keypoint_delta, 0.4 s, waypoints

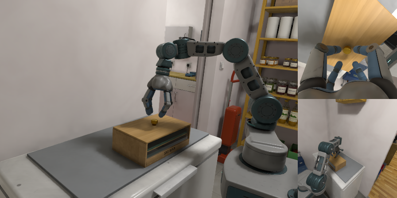R 49 288 901, -10 98 -17, 55 -9 -83, 54, tips 0 -37 157, 37 0 158, 0 36 157, -35 0 157. Base. Camera 465, 2 25 97, 100 -6 0

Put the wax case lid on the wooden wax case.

R554445459447474571474521521t500486500i514500500m500515500r484500500 B500500500
